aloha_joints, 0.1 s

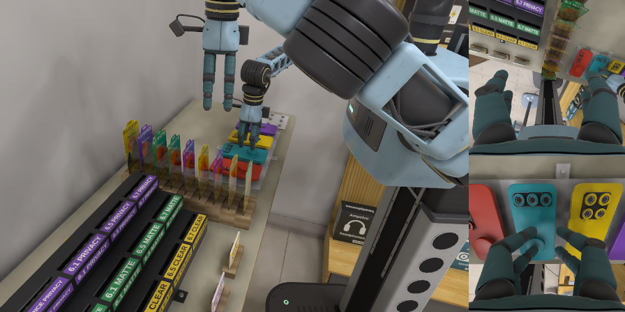R joints 52 80 -67 136 -105 85 -18, 331 -268 65, 0 0 -100, -27 -96 0, 27, tips 18 -22 131, 19 22 131, -19 21 131, -19 -23 132. L joints 122 18 -94 87 -60 98 -20, 427 20 337, 0 0 -100, 0 -100 0, 112, tips 19 66 131, 19 -66 131, -19 -66 131, -19 66 131. Torso joints 671. Base. Camera 417 627 568, -4 -85 -53, -100 1 7
[2.132, 0.312, -1.634, 1.510, -1.043, 1.712, -0.352, 1.00, 0.019, 0.066, 0.131, 0.019, -0.066, 0.131, -0.019, -0.066, 0.131, -0.019, 0.066, 0.131, 0.906, 1.391, -1.169, 2.375, -1.835, 1.475, -0.320, 0.25, 0.018, -0.022, 0.131, 0.019, 0.022, 0.131, -0.019, 0.021, 0.131, -0.019, -0.023, 0.132, 0.671, 0.000, 0.000, 0.000]

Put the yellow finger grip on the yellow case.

[2.131, 0.312, -1.634, 1.511, -1.044, 1.711, -0.351, 1.00, 0.019, 0.066, 0.131, 0.019, -0.066, 0.131, -0.019, -0.066, 0.131, -0.019, 0.066, 0.131, 0.921, 1.396, -1.155, 2.384, -1.811, 1.494, -0.319, 0.44, 0.018, -0.038, 0.131, 0.019, 0.038, 0.131, -0.019, 0.038, 0.131, -0.019, -0.038, 0.131, 0.671, 0.000, 0.000, 0.000]
